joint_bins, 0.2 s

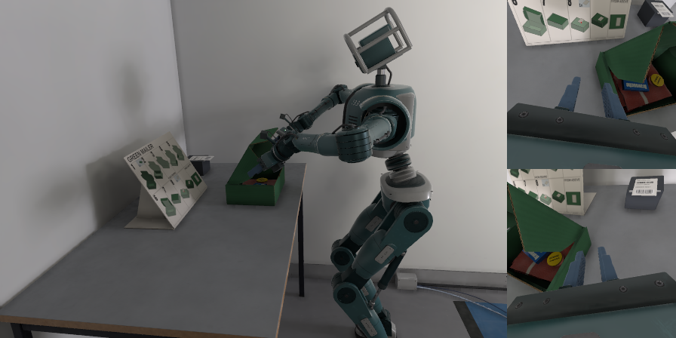R joints 100 74 -120 130 17 -31 73, 487 -215 145, 78 38 -49, 45 -89 3, 23. L joints 97 73 -107 132 41 -43 57, 482 214 166, 73 -30 -61, -40 -92 -3, 38. Torso joints 359. Base. Camera 232 1535 600, 18 -94 -30, -98 -17 -5

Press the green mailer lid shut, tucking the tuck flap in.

175 108 82 100 196 171 69 47 155 122 122 111 201 125 61 101 128 128 128 128
